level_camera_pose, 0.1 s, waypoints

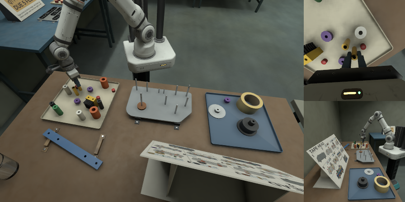R -432 657 627, 0 100 0, -68 0 74, 17. Base. Camera 721, 1 79 61, 100 -2 0
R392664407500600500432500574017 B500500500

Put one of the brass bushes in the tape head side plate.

R393661407500600500432500574000 B499500500
